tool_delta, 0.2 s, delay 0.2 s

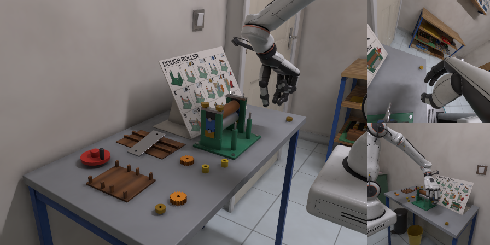R 324 369 1122, -3 100 -1, 86 3 51, 34, tips 21 39 177, 33 94 178, 9 94 178, -14 57 94, -30 55 85. Base. Camera 496, 0 38 93, 100 -1 0

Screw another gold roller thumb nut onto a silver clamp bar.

R514594532497500497501t500500500i500500500r500500500l500500500
